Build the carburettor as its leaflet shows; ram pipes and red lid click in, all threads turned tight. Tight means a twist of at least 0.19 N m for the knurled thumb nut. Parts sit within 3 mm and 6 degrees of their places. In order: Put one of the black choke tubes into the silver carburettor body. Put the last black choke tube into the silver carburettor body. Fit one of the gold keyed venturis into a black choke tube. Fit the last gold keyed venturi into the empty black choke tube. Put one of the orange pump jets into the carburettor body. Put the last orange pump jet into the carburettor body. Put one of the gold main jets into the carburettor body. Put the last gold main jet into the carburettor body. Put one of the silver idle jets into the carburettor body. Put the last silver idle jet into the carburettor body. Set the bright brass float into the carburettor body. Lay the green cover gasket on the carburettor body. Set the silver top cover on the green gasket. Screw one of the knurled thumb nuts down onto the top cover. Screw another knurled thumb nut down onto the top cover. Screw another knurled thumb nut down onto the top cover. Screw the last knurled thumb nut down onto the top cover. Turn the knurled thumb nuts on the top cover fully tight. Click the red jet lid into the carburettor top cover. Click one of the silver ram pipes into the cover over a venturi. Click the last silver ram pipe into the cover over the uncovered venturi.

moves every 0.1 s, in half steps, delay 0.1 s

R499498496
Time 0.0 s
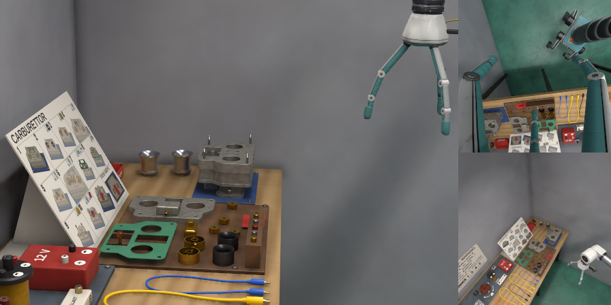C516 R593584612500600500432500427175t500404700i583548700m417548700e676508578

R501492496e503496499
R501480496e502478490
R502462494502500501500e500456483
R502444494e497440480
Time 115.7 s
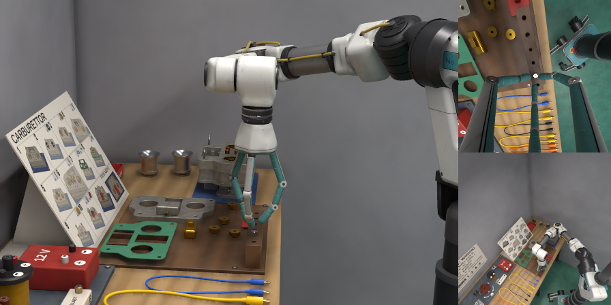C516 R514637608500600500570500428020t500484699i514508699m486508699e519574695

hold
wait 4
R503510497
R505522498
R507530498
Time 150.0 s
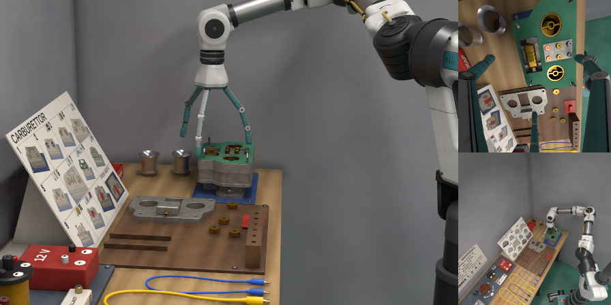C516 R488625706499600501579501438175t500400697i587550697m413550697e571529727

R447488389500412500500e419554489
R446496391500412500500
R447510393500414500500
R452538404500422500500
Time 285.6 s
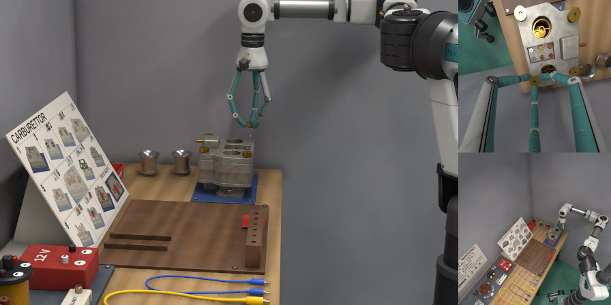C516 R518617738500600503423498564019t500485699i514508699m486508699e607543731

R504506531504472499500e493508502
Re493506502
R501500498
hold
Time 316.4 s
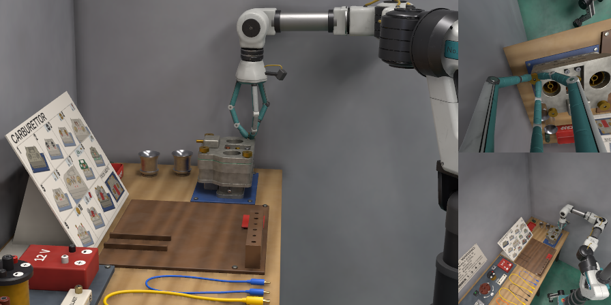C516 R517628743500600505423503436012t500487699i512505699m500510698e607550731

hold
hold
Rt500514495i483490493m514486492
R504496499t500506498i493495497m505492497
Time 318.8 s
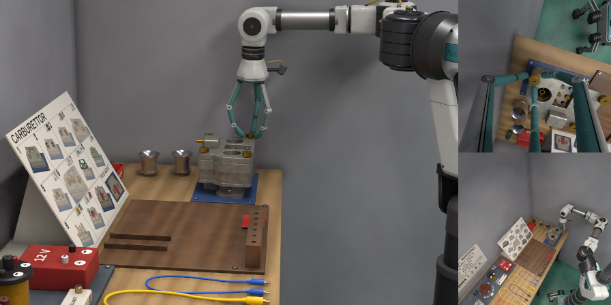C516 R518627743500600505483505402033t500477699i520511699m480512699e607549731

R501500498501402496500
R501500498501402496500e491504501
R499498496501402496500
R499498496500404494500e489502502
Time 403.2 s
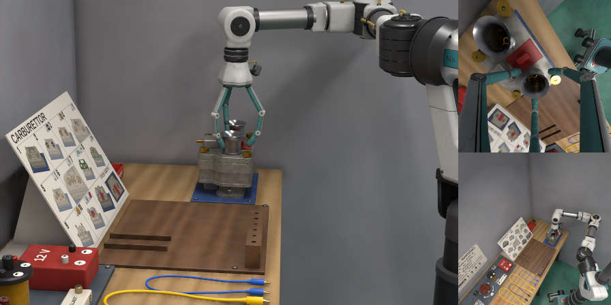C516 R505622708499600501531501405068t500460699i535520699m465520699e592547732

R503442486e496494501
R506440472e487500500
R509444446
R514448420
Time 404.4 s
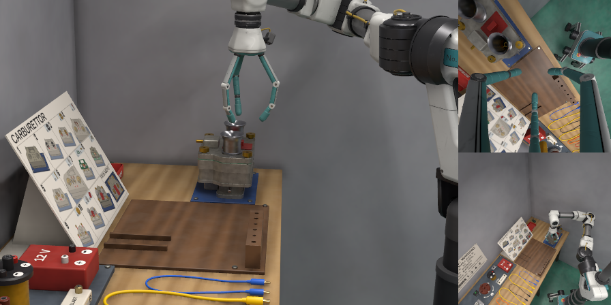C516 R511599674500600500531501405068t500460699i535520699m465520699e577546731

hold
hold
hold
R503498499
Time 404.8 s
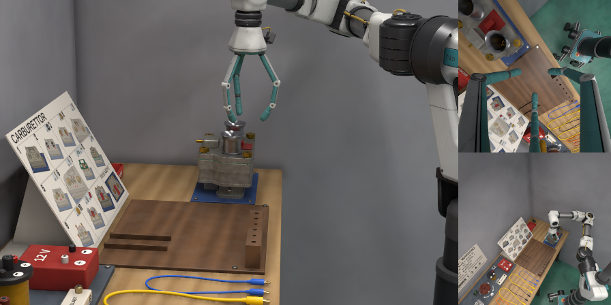C516 R511599673500600500531500405068t500460699i535520699m465520699e576546730

hold
hold
hold
hold
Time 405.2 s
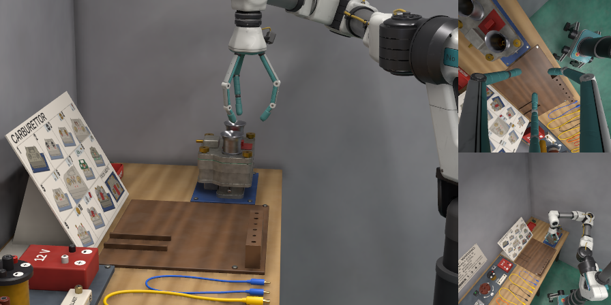C516 R511599673500600500531500405068t500460699i535520699m465520699e576546730

hold
hold
hold
hold
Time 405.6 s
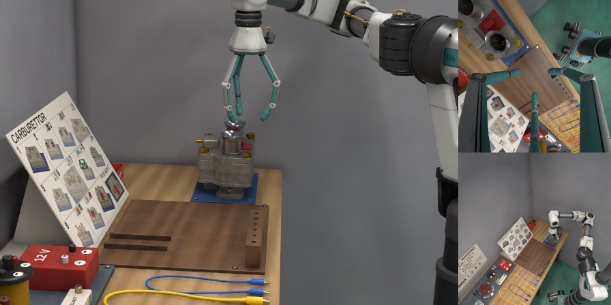C516 R511599673500600500531500405068t500460699i535520699m465520699e576546730

done
